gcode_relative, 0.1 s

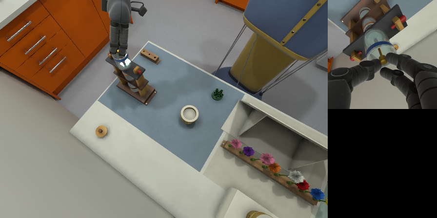R 773 -323 321, 48 8 -88, 39 88 29, 0, tips 0 -12 176, 15 15 179, -15 6 176. Base. Camera 885 102 782, -18 -27 -94, -76 65 -4

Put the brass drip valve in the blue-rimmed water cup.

G91 G1 X0.0 Y0.0 Z0.0 A0.0 B0.0 C0.0 S0.0
M100 (thumb) 0.0 -3.0 0.0
M100 (index) 0.0 5.0 1.0
